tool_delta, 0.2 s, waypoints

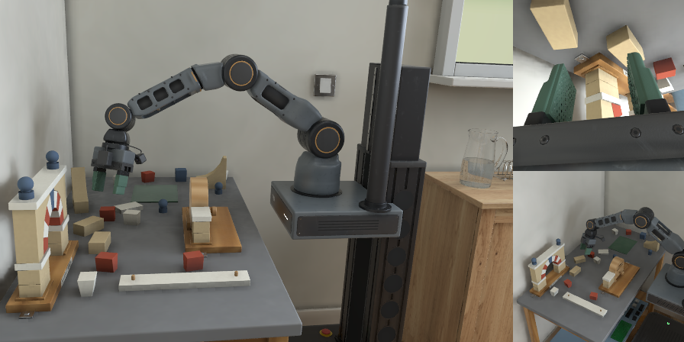R -372 387 1232, -11 95 -31, 94 0 -34, 54. Base. Camera 510, 1 25 97, 100 -5 0

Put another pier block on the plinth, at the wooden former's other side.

R505461533504484508500 B500500500
